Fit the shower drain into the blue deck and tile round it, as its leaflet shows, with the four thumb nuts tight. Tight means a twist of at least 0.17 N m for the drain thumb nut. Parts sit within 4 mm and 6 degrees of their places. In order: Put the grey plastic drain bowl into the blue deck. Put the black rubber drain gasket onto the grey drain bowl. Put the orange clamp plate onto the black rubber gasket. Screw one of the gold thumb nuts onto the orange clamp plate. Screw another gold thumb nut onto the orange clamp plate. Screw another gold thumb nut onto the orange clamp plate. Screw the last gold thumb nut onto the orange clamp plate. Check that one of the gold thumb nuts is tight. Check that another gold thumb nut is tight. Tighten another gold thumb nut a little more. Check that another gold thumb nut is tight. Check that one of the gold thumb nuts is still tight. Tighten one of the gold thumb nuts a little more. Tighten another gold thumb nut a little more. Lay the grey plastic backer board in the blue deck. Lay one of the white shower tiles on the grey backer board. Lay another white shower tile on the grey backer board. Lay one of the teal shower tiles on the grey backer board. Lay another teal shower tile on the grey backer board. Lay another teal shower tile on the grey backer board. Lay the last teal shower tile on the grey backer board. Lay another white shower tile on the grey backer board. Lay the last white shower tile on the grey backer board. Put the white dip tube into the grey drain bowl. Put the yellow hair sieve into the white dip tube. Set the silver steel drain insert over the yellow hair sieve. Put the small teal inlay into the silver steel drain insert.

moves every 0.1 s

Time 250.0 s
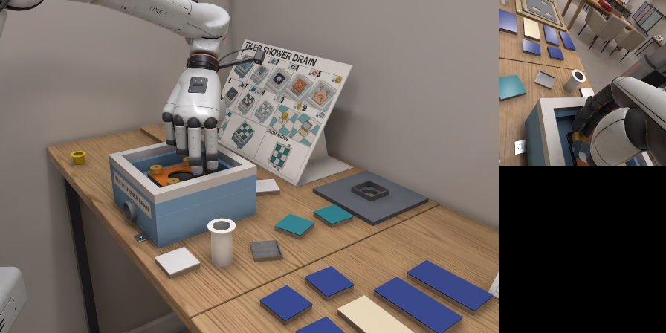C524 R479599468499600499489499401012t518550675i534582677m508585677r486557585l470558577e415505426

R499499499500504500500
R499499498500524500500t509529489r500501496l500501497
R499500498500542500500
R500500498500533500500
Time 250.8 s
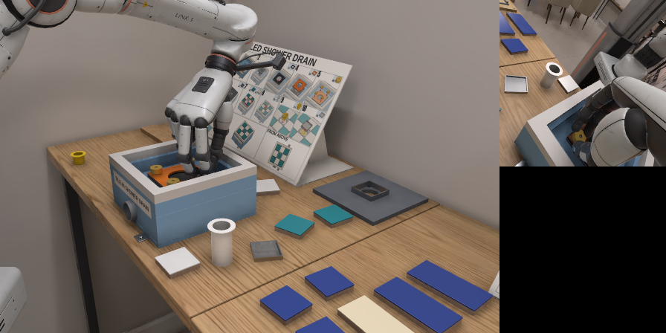C524 R480599468499600499448499414011t516551675i534581677m508585677r486560580l469560572e423511427

R498499499501521500500
R498500498500536500500
R499500499500528501500
Rt514529489i496489495m500485494
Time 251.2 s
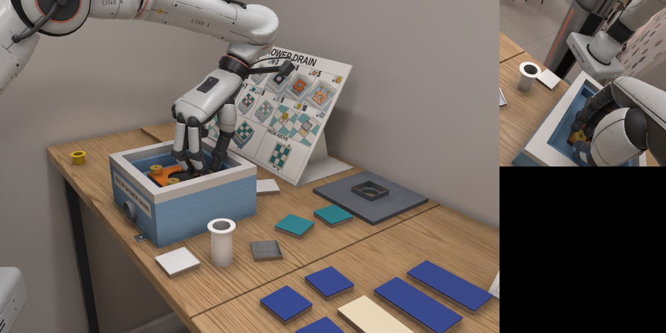C524 R480599468499600499422498437011t516551675i534581677m508586677r486561579l469560572e427514426

hold
hold
R497499500501509500500
R497499500500516499500t516529489
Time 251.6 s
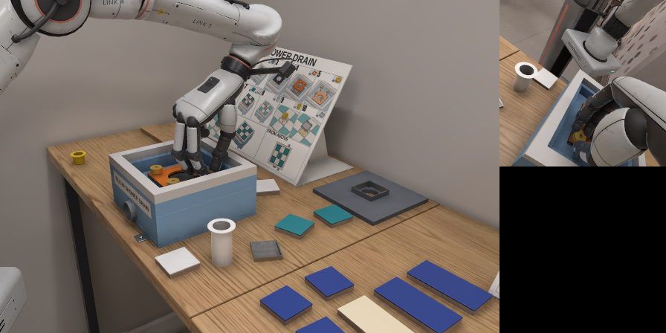C524 R480599468499600499417499444012t516551675i534582677m508586678r486561579l469560572e428513425

R498499500500513500500
hold
Rt517529489m499484493
hold
Rt514522493i498491497m500487495
R497499500t505507498i499497499m500496498
